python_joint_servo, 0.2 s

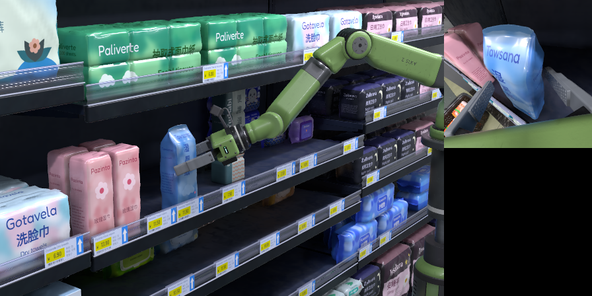R joints -56 66 72 39 -32 -13, 448 571 119, 69 61 -39, 66 -75 -1, 104. Camera -641 1851 572, 58 -78 -24, -80 -60 1
arm.servo_j([-0.983, 1.151, 1.255, 0.681, -0.559, -0.228])
arm.gripper.move(0.104)

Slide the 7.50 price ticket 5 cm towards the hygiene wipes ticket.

arm.servo_j([-1.016, 1.096, 1.315, 0.984, -0.505, -0.458])
arm.gripper.move(0.096)
